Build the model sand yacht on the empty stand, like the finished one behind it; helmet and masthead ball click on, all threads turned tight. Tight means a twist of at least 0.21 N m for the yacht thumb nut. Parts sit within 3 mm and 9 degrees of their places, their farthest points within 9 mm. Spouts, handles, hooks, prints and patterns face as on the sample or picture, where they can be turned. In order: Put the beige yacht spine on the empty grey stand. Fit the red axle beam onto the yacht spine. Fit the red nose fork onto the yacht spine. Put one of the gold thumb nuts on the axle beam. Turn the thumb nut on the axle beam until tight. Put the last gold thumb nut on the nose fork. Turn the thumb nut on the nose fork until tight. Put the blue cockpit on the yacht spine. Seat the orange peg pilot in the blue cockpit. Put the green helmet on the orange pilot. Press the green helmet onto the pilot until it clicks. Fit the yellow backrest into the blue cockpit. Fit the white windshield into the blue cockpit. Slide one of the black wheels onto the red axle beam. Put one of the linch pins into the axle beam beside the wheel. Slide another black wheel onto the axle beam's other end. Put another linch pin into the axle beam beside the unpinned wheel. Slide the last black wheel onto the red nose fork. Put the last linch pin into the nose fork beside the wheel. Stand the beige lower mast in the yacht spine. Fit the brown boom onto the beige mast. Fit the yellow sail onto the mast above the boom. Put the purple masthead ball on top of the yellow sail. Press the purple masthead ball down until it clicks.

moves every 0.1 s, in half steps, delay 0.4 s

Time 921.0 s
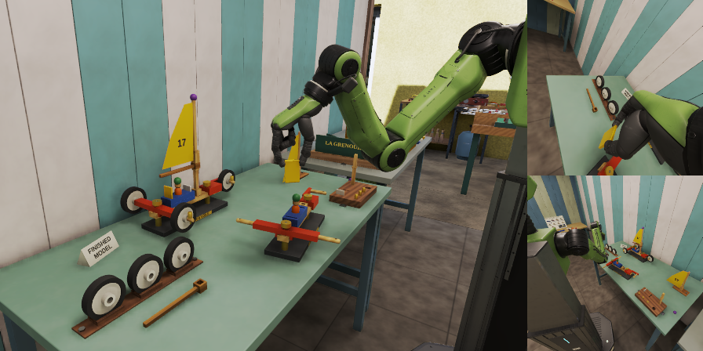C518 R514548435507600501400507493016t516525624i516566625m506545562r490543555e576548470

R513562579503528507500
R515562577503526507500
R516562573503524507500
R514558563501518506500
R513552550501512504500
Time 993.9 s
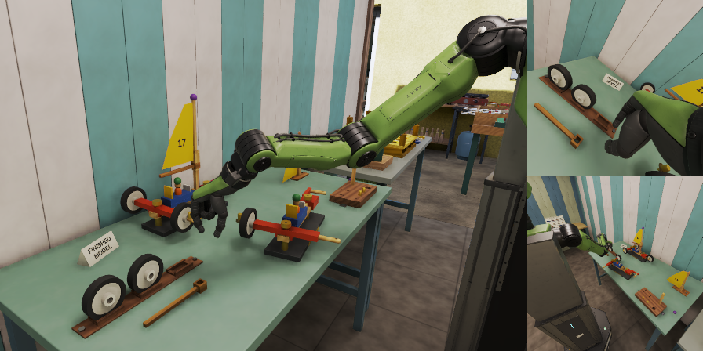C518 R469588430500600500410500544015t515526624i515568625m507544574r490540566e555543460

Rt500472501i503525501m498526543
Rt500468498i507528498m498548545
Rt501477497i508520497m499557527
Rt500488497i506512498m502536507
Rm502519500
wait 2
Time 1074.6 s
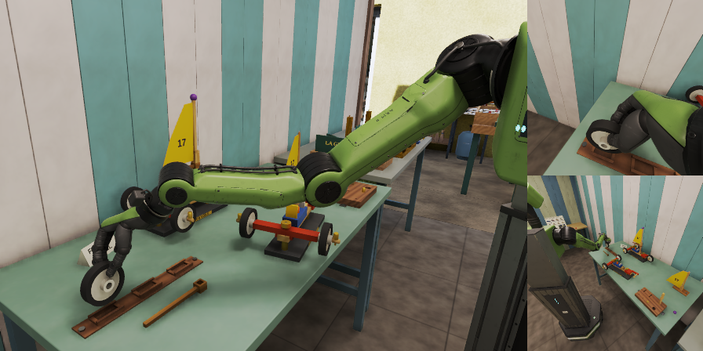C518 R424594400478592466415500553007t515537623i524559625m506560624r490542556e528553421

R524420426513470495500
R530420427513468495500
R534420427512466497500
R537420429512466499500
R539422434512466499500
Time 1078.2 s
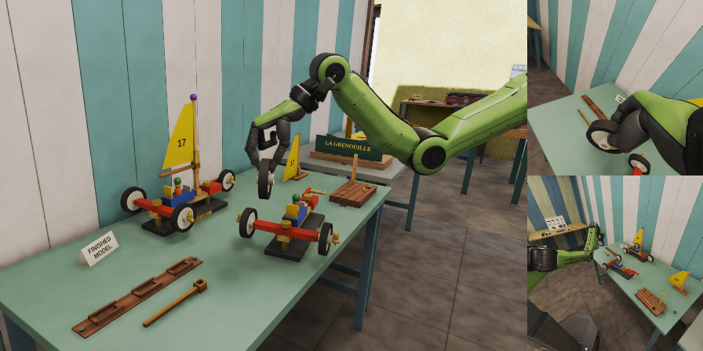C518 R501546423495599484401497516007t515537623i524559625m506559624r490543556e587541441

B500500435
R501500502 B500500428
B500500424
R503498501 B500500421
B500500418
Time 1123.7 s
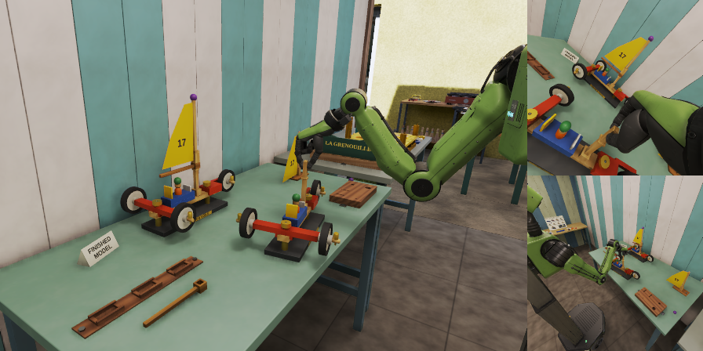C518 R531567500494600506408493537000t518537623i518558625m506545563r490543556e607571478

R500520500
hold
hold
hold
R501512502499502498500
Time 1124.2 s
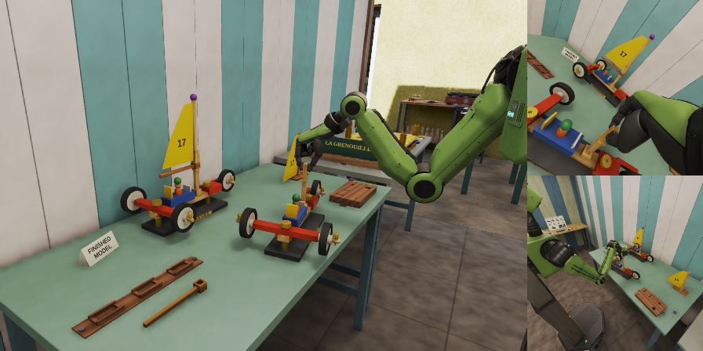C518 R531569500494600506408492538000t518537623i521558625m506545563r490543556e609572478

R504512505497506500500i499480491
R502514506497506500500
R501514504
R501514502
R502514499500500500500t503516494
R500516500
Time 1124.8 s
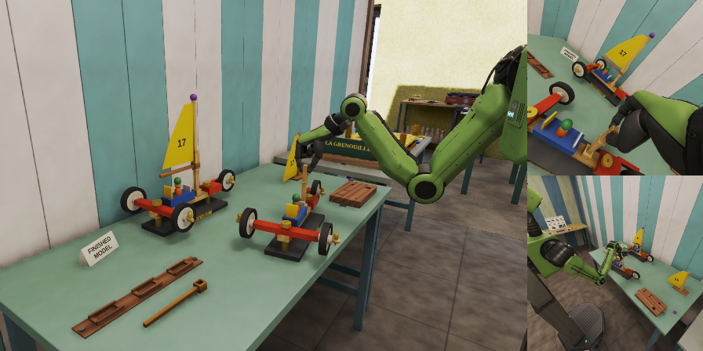C518 R531570500494600506408492538000t519537623i521558625m506545563r490543556e609572478

hold
hold
R498502501500500500500
hold
hold
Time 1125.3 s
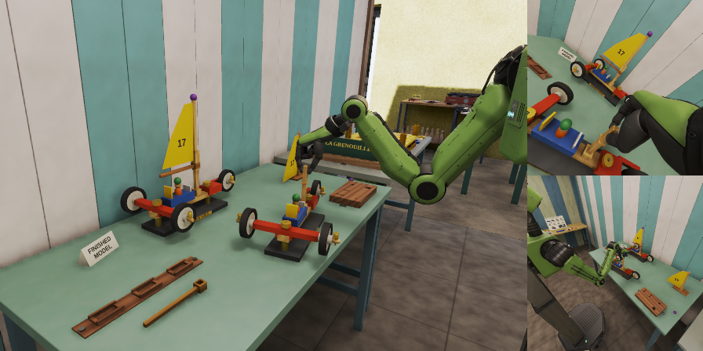C518 R531571500492600505409491540000t518537623i520558625m506545563r490543556e611573478

hold
hold
R500500500
hold
Rt504516494
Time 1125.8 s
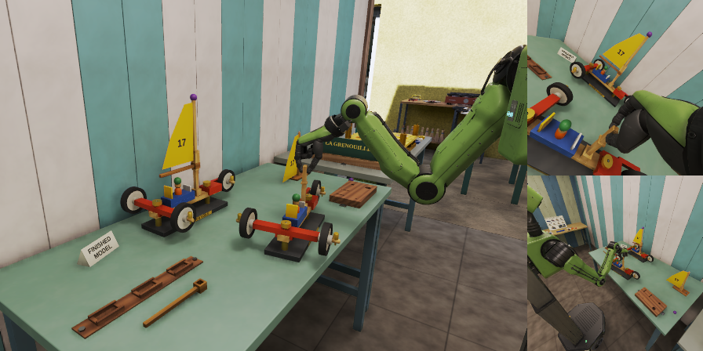C518 R531570500492600505409491540000t518536623i520557625m506545563r490543556e610573478

hold
Rt503511497i499487495
Rt500503499i499497499
Rt499499500i500501500
Rt500498500i501502500
Rt501497500i501503500
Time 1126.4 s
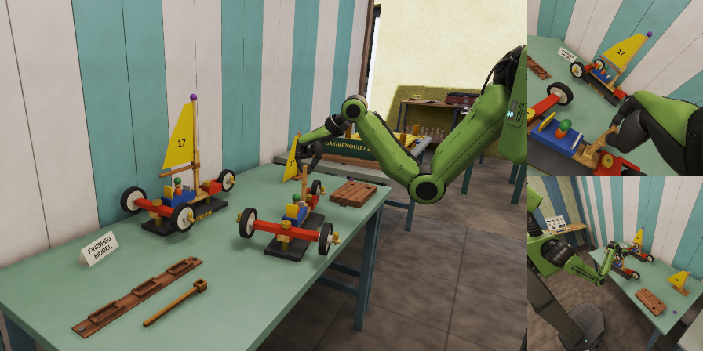C518 R531570500492600505409491540000t519536624i520557625m506545563r490543556e610573478

Rt500495500i500505500m500500501r500499501
Rt499494500i498507500m500499505r500498505
Rt498495500i497506500m500498507r500499505
Rt498497500i497503500m500499507r500499505
Rt498498500i497501500m500500506r500499505
Rm500501504r500499505
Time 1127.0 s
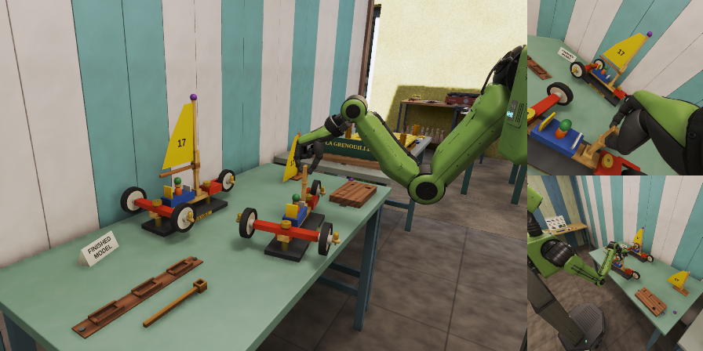C518 R531571500492600505409491540006t518532624i520561625m506545563r490543556e610573478

Rm500500502
Rm500500501
Rm500500501
hold
R500494500t500493500i500507500
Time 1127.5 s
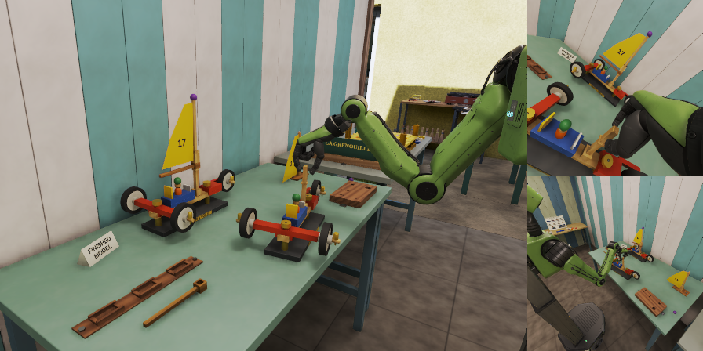C518 R531571500492600505409491540014t516527624i516567625m506543573r490540564e610573478

R500478500t500485500i500515500
R499460506500502500500t500478500i500522500
R492450519499508498500t500474500i500525500
R484454539498514497500i500518500
R476484568496522495500
R475516589495528494500
R479534598496532495500
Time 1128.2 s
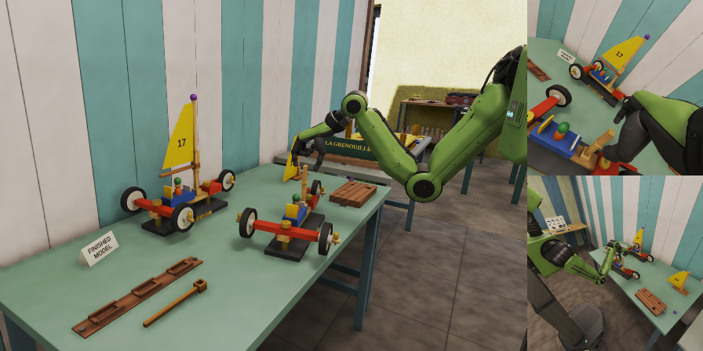C518 R531566501492600505409491541035t515513624i515582626m506543574r490541566e608571479

R485540599498532497500
R493546598498530497500
R501550597499530498500
R508554594500528500500
R511556587500526500500
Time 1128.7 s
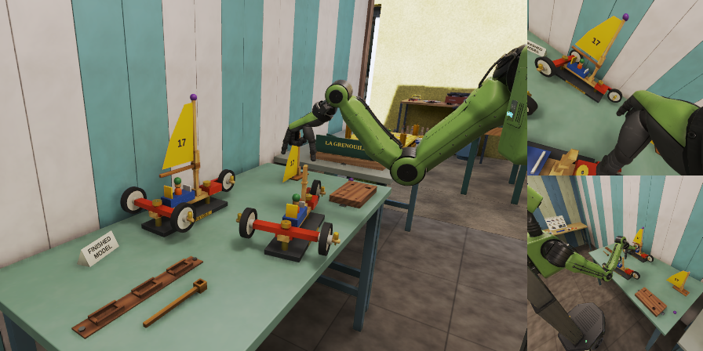C518 R525564519498600503419497559063t515494624i515600626m506543574r490541566e602563491

R515556574500522500500
R515550556500516500500
R512542536500510500500
R508530517
R505516506501502502500
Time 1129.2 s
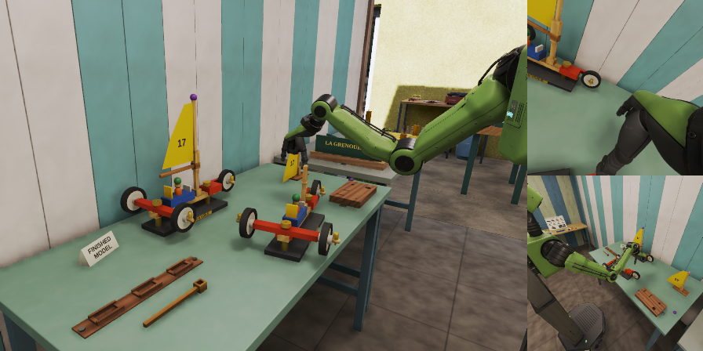C518 R525578543500600500437500578063t515494624i515600626m506543574r490541566e605559501

hold
R502500499500500500500
hold
R500504500
R500518500500498500500
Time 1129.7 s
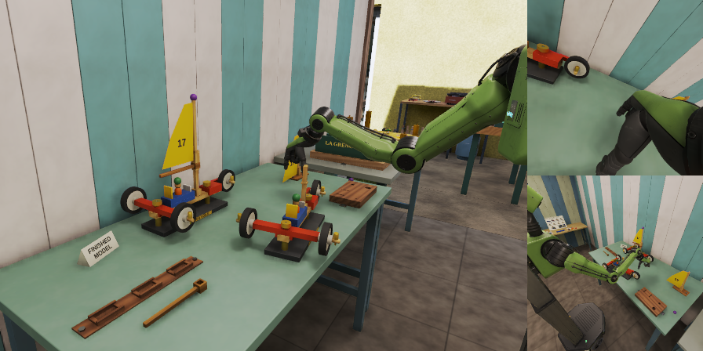C518 R528587551500600500444500583063t515494624i515600626m506543574r490541566e608559504

R499534498
R498548497500496500500
R498552497500494500500
R499544496
R500532497500498500500
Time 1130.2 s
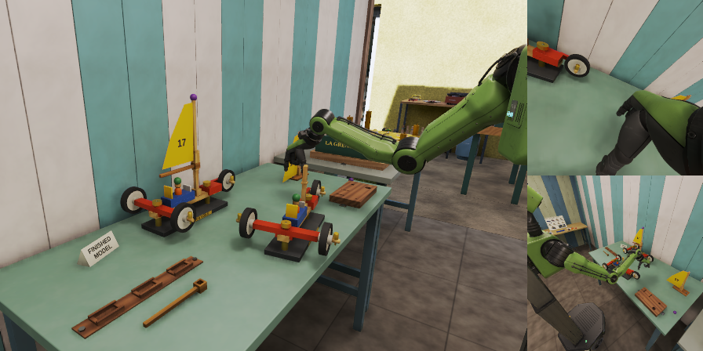C518 R528589552500600500444500583063t515494624i515600626m506543574r490541566e608559503

R500516500500498500500
hold
hold
hold
hold
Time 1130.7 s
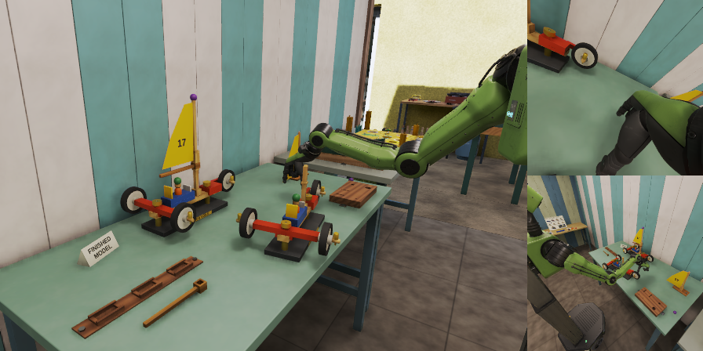C518 R528601551500600500441500581063t515494624i515600626m506543574r490541566e609561501

R500498500
hold
R499498498
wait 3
R503500498
R504500499
R506500498
hold
R506500498t499499500
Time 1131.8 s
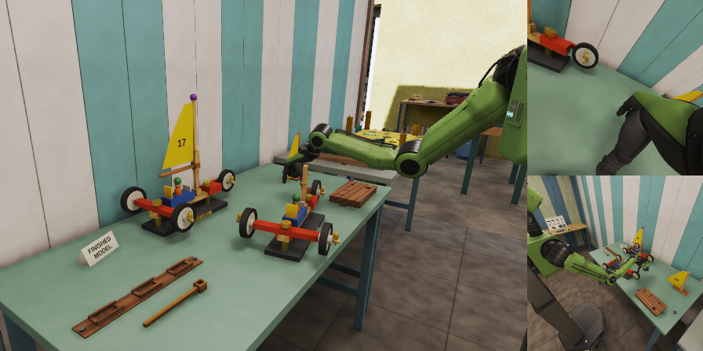C518 R527601551500600500441500580063t515494624i515600626m506543574r490541566e609561501

R506500498
R506500498500500500500
R505502496
R503502498500500500500t497495499
Rt496494499
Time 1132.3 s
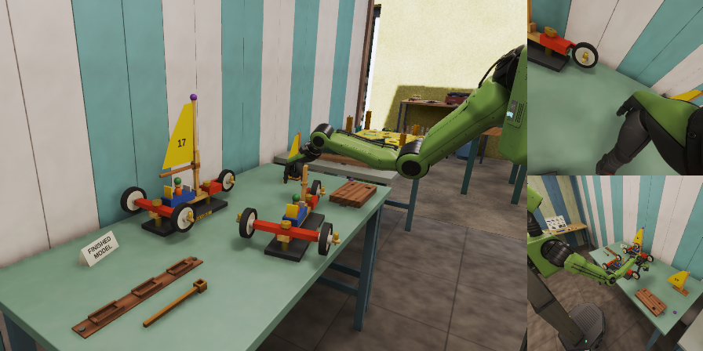C518 R528600551500600500441500581060t517496625i515600626m506543574r490541566e610562501

hold
Rt495493498
Rt495493498
R503500498t495492497
R505502496t494492497
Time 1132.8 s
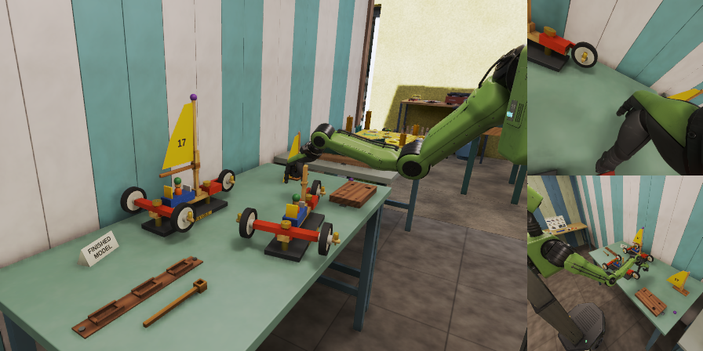C518 R529600550500600500441500581059t517497626i515600626m506543574r490541566e611562501

Rt494491497
R505502496t493490497
R505502496
Rt494491497
hold
hold
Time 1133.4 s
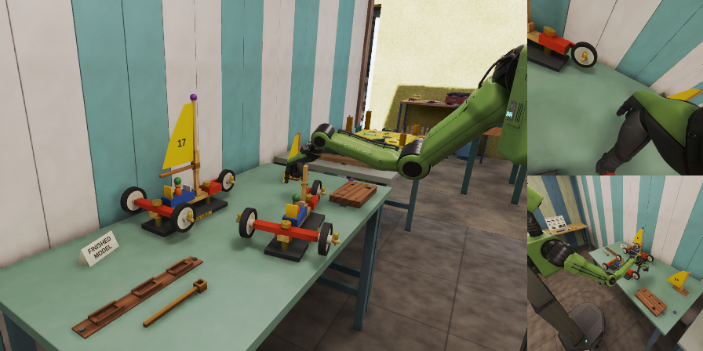C518 R529600550500600500441500581060t516496625i515600626m506543574r490541566e611563501

hold
Rt497496498
Rt498497499
Rt499498499
Rt500499500
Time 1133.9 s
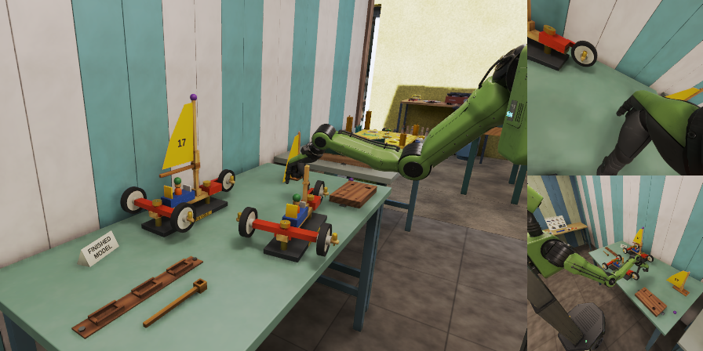C518 R530601550500600500441500581066t513491624i515600626m506543574r490541566e612563501

Rt501500500
R496494501t502501501
R489482506t502503501
R489464508500502500500t503504501
R494442509500504500500t502503501
R510426510500512500500
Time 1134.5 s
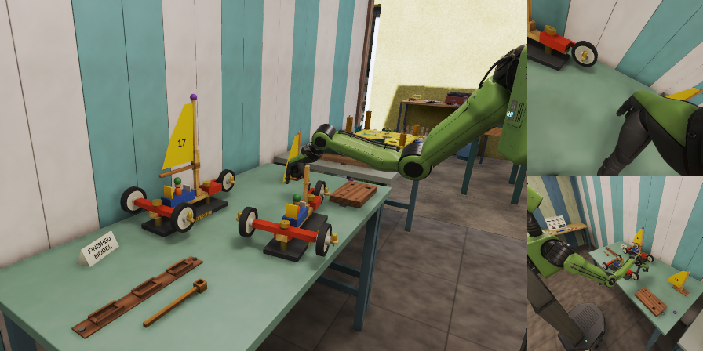C518 R530601550500600500441500581067t512490623i515600626m506543574r490541566e612563501

R536428515498522501500
R560440520498532501500
R568454521500534503500
R566462518500534503500
R560470513500530503500
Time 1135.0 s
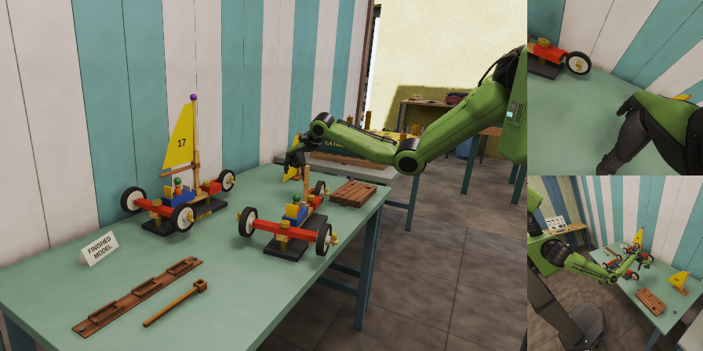C518 R529589552500600500444500583063t515493624i515600626m506543574r490541566e609559504

R550478510501526502500
R538486507501518502500
R524490505500512500500
R510494503500506500500
R503498500
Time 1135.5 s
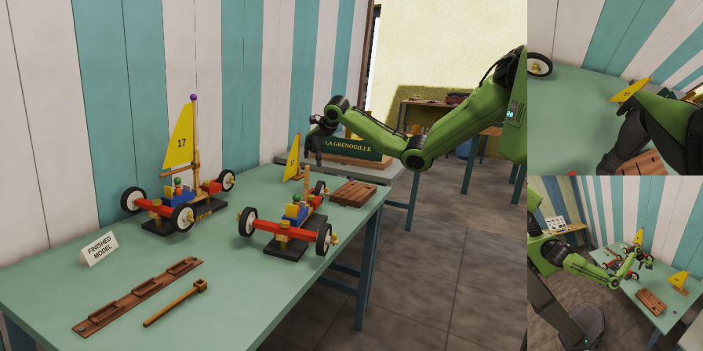C518 R545577557497600500471499596063t515494625i515600626m506543574r490541566e618559511

hold
hold
hold
hold
R499502498
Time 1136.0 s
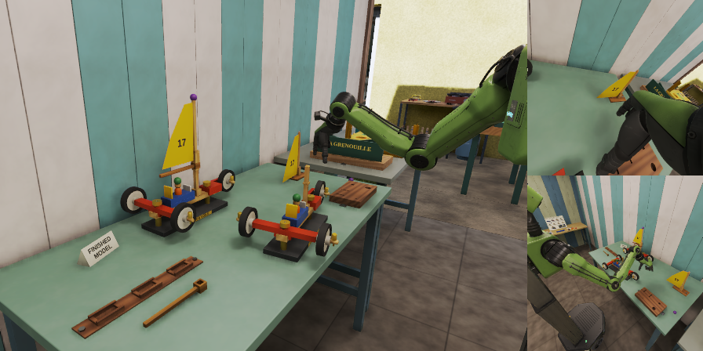C518 R550575558496600501480498598063t515494625i515600626m506543574r490541566e622558513

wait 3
B500500501
B501500507
B502500517
B503500528
R497500500 B505500536
R497500499 B506500545
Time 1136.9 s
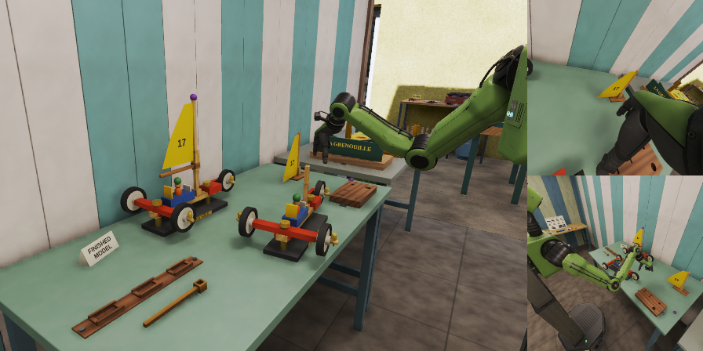C518 R550575558496600501480498598063t515494625i515600626m506543574r490541566e622559513

R497500499 B507500553
B507500561
R499498498 B508501567
B509501572
B510501576
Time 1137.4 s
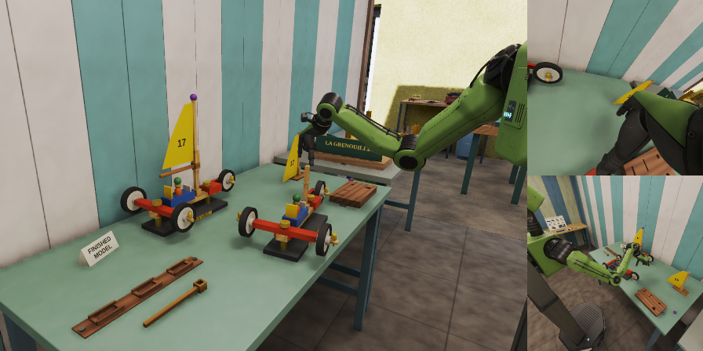C518 R533575546496600500470498595063t515494625i515600626m506543574r490541566e609559509

R499500498500500500500 B510501580
B510501582
B510501582
B510501582
B510501580
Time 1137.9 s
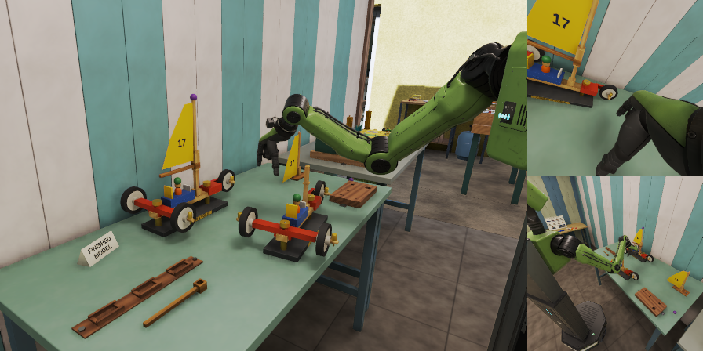C518 R499575513496600499447499585063t515494625i515600626m506543574r490541566e581559496

B510501578
B509501574
B508501568
B508501562
B507501555
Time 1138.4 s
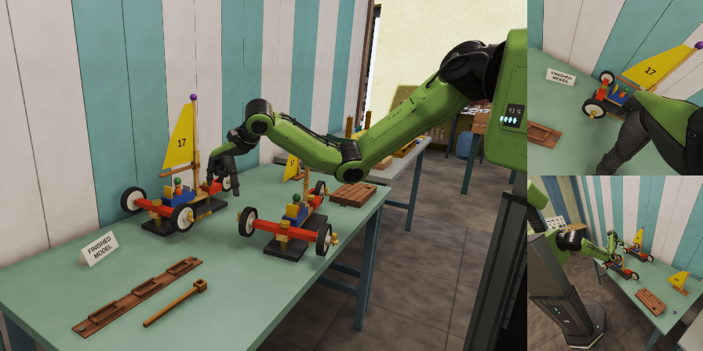C518 R472575469497600498426499567063t515494625i515600626m506543574r490541566e554559473

B506501547
B504501538
B503500529
R501498503 B502500520
B501500511
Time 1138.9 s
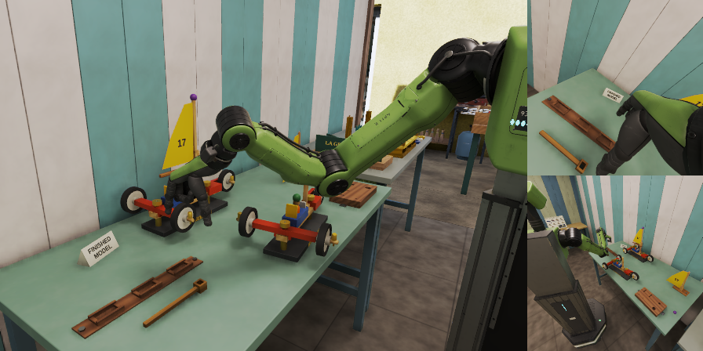C518 R458575419497600497410499544063t515494625i515600626m506543574r490541566e538559448

R499500502
R499500502500500500500
R502500501
hold
hold
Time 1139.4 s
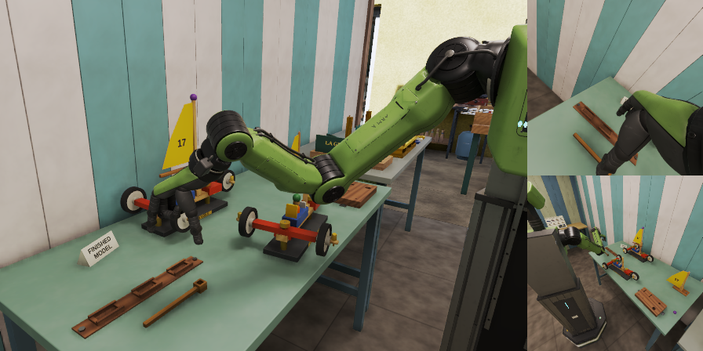C518 R457575402497600497407498536063t515494625i515600626m506543574r490541566e533558438

hold
R504514512499506502500t500501500i500499500
R510528525499512502500t500509500i500490500
R517546541497518503500t500511500i500489500
R520558550496522505500t500510499i500490499
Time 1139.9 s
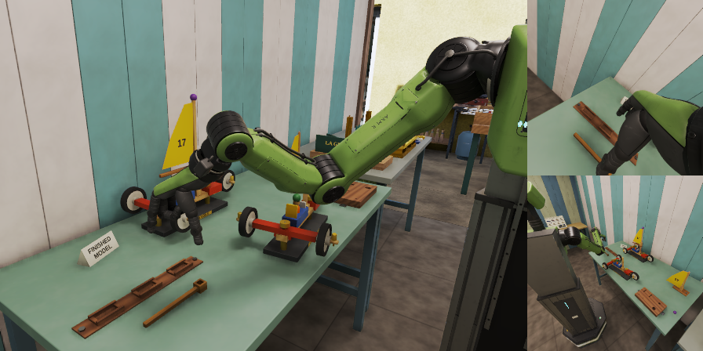C518 R457575401497600497407498536063t515494625i515600626m506543574r490541566e533559438

R525570559495524507500t500509500i500490500
R527576559495524507500t500511500i500489500
R524574554496518505500t500507500i500498500
R520566542496512505500t500505500i500495500r500500499
R514554526497506503500t500500499r500499500
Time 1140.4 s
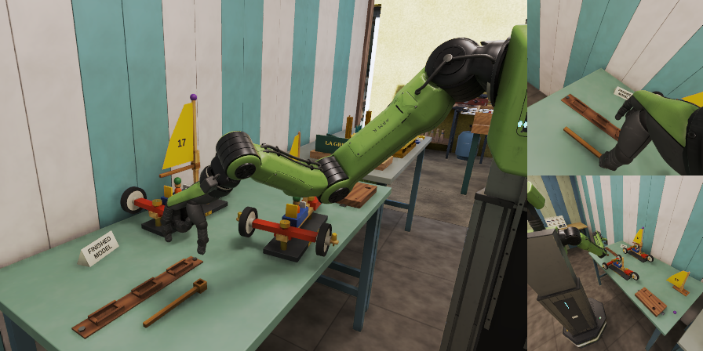C518 R460586410494600496413497549045t515505624i515587625m506543574r490541566e538561446

R508538512t500502500i500495500
R503520503498500499500t500504500r500500501
Rt500505500i500495499r500501500
Rt501512499i501487498m500500497r500501498
Rt500502500i500498500m500501500r500500499
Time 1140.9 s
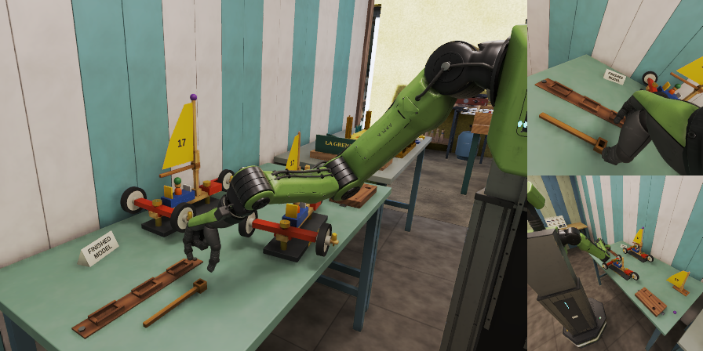C518 R465603422489599493419496559031t515514624i515577626m506543574r490540566e547564458

R500502500t500498500i500504500m500500501r500500501
R501514498501498498500i499507501
R503528499499498497500r500500501
R502538501497498497500
R500544500497498497500
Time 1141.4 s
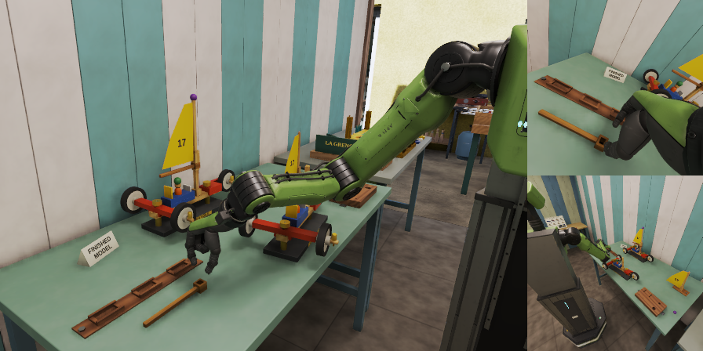C518 R466605422489599492419496559020t515522624i516570625m506544573r490541565e548565459

R500540500496498499500
R500530500
R502516501498500499500
hold
R500500500
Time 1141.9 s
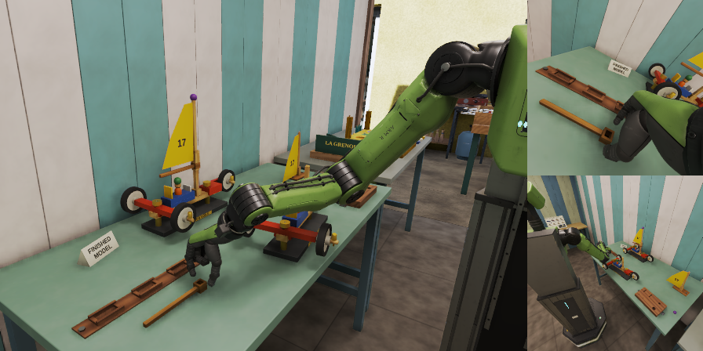C518 R466612422492599491418499558026t515518624i515575625m506543574r490541566e550566457

hold
Rt500505500i500496500
Ri500495500
R498498499t500505500i500495500
Rt500504500i500495500
Rt500503500i500496500
Rt500503500i500497500
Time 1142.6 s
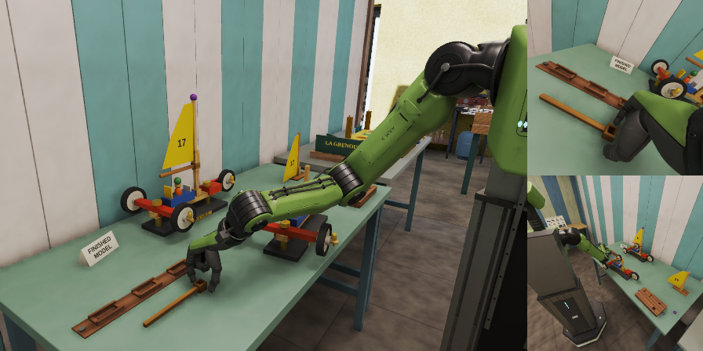C518 R466616422492599489418500558025t515519624i515574625m506543574r490541566e551567457

Rt500504500i500494499m500500499r500500499
Rt500502500i500499500m500501500r500499500
Rt500504499i500494499r500500499
Rt500502500i500498500m500500501r500500501
Rt499503500i500496500
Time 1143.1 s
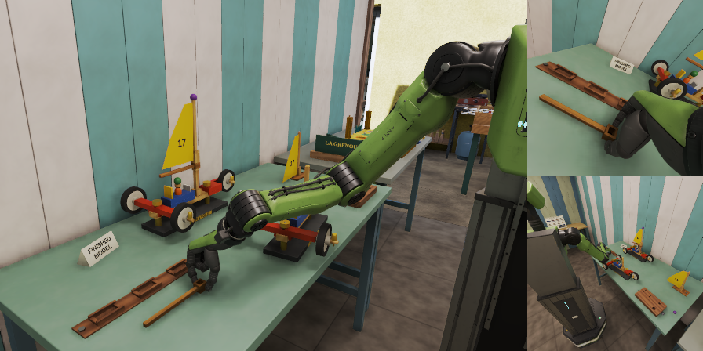C518 R466616422492599489418500558016t515525624i515568626m506543574r490541566e551567457

Rt500503499i501497499r501500500
Rt501511497i502489497m500500497r500500497
Rt502518494i503483493
Ri503483494m500500497r500500497
Rt502518495i503482494m500500497r500500497
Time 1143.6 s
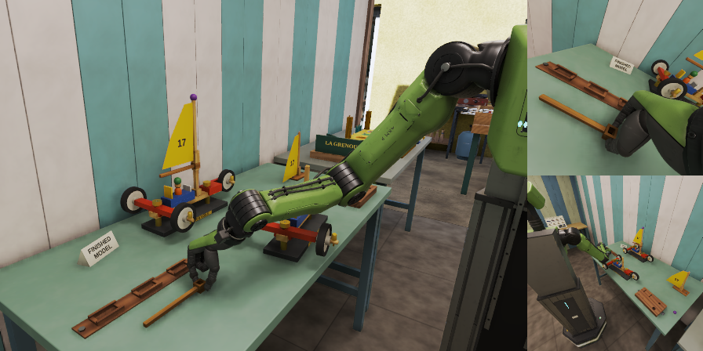C518 R466616422492599489418500558010t515529624i515563626m506543575r490540567e551567457

Rt502518494i502483494m500500497
Rm500500497r500500497
Rm500500497r500500497
R500498500
R501488498m500500497r500501497
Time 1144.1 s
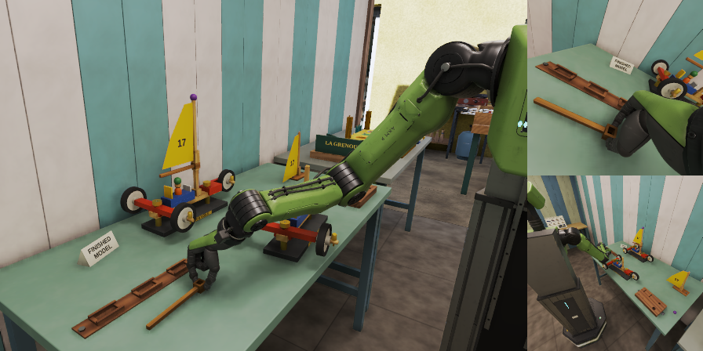C518 R466616422492599489418500558007t515530624i517562625m506544570r490540562e551567457

R500474496502500501500
R498462482m500500497
R498452467500496500500m500501498r500501499
R499442446499492497500
R500434432499488497500
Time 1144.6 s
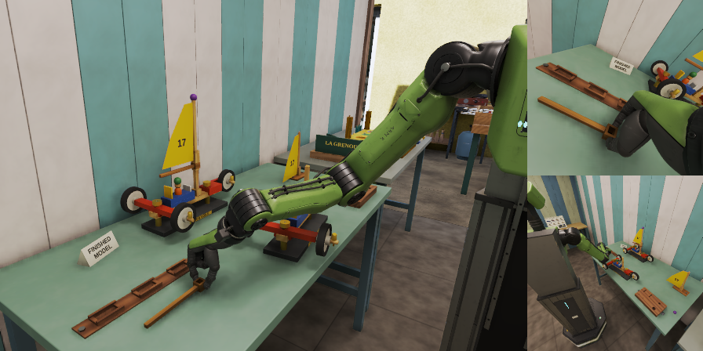C518 R466615421492599489418500558007t515531624i516562625m507544566r490541558e551567457

R501428423497484497500
R504426422497482497500
R506426421497480497500
R510426423497480497500
R512422423496478499500
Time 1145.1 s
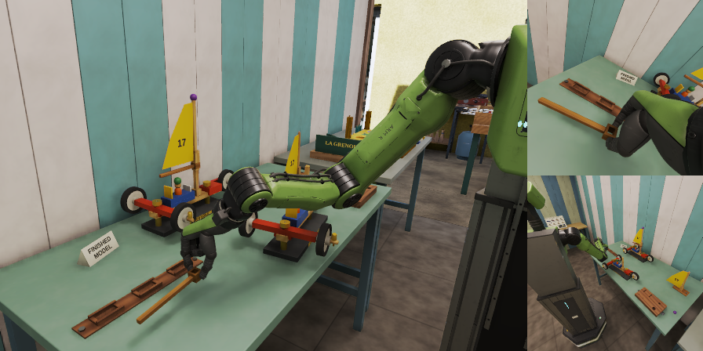C518 R466600409494599488415501552008t515531624i516562625m507545563r490542556e547567451

R513420426496476499500
R516420429496476500500
R517420432496476500500
R521418433497474501500
R524416436497474501500
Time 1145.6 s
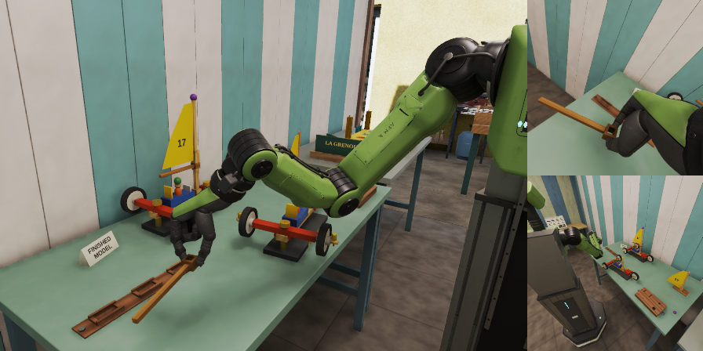C518 R468582391498599485407504537008t515531624i516562625m507545563r490542556e541565435

R523424445497476503500
R521434455499478504500
R517450466499484504500
R513464477499488502500
R507482488
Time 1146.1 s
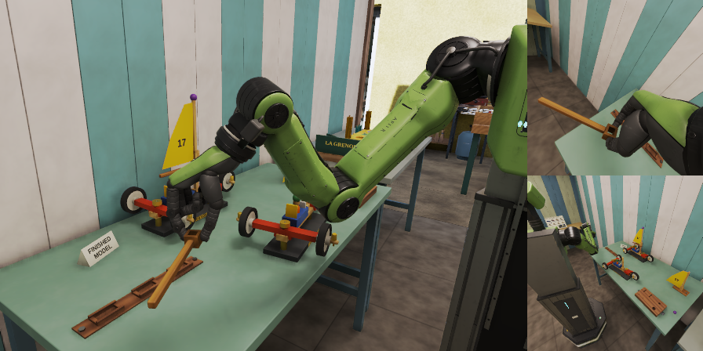C518 R473558372501598482401504512008t515531624i516562625m507545563r490542556e535560419

hold
hold
hold
B500500498
B498500493
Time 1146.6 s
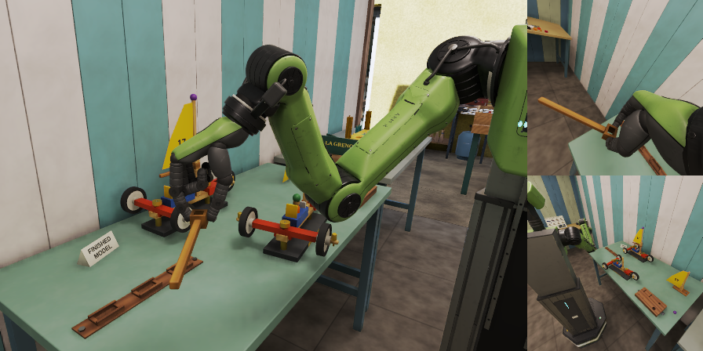C518 R477548366501598482400502501008t515531624i516562625m507545563r490542556e533556410

B497500485
B495500476
R501498503t503518495m500500499r500501499 B493500467
B491500460
R501498502 B490500453
B489501446
